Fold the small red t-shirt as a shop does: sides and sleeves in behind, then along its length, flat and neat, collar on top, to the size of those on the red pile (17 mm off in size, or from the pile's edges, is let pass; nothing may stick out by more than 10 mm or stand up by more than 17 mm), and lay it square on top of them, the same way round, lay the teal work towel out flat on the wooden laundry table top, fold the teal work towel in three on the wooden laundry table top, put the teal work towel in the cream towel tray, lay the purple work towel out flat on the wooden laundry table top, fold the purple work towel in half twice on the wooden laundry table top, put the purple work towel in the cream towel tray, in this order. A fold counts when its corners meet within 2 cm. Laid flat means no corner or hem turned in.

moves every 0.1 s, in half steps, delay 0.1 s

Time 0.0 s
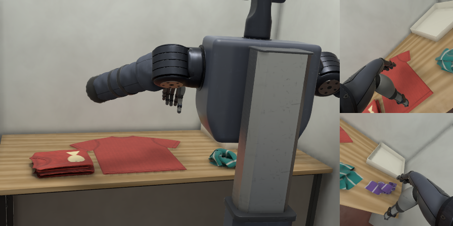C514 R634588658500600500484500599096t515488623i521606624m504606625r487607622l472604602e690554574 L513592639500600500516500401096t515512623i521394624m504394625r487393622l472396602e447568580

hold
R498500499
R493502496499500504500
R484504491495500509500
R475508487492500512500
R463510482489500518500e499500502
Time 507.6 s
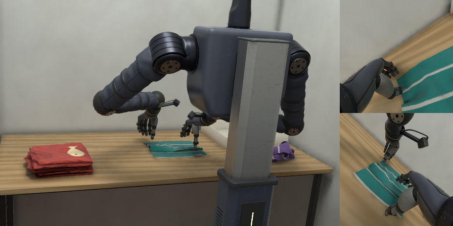C514 R531635669488598517451479585083t515499625i521596626m504598626r488598622l472585609e630602643 L488641698504600504537502407036t514479624i521428625m504428625r487428621l472425609e449586607

R512500526496502499500t499511500i500491500m500488500r500488500l500496499e508488517
R513500537494504498500t499512500i500489500m500488500r500489500l501490499e509484521 L500502500
R515500543494506498500t500511500i500490500m500488500r500489500l500490499e507486519 L500502500
R515498545494506498500t500510500i500490500m500488500r500488500e507486519 L500504500
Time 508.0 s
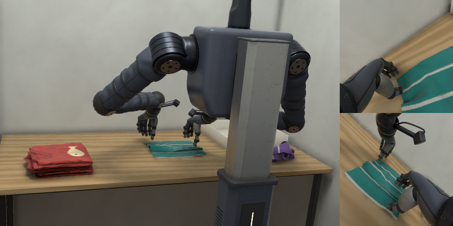C514 R533635675489598514453482587055t515513625i521583626m504583626r488584622l473578609e631600646 L488641698504600504537502407036t514479624i521428625m504428625r487428621l472425609e449586607

R514500547494506498500t500499500i500499500m500499500r500494500l500501500 L499504498
R512500547494506498500t500504499i500496499m500498499r500495500l500499500 L499504498
R510500546494506500500t500503500i500495500m500496500
R506500545492504500500t500504500i500496500m500497500 L500504500
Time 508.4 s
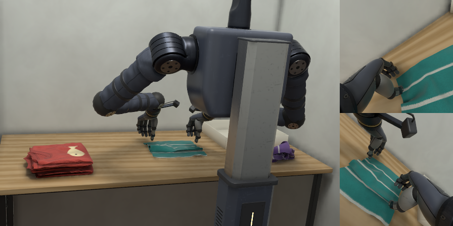C514 R536636686491599509457487590041t515519624i521576625m504576625r488574622l472575609e632597650 L488642698504600504537502407036t514479624i521428625m504428625r487428621l472425609e449586606

R504500547492504498500t500501500
R501500544494506498500t500503500i500497500m500499500 L501504498
R497500543496506499500t500501500i500498500m500498500
R495506542496504499500 L501502498
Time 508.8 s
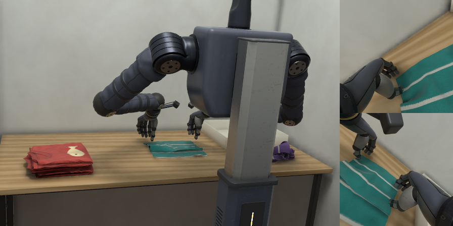C514 R537636696492600505461493592035t515522624i521572626m504573625r488573622l472575609e630595654 L488643698504600504537502407036t514479624i521428625m504428625r487428621l472425609e449586606

R494508544496504499500t500499500e482490520 L500502500
R495514542496504499500e483490518 L500504500
R493518542496504499500 L501504498
R491520541 L501504498
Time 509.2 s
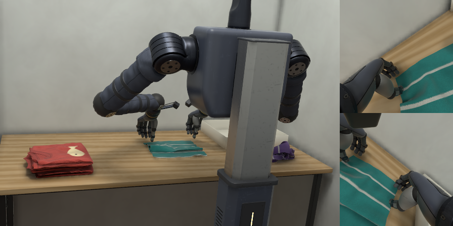C514 R536639705493600502463496593036t515521624i521572626m504572625r488573622l472575609e626593658 L488644697504600504537502407036t514479624i521428625m504428625r487428621l472425609e449587606

R491522539498504499500
R493522535 L498502499
R492520529498502499500
R494514521 L500502500
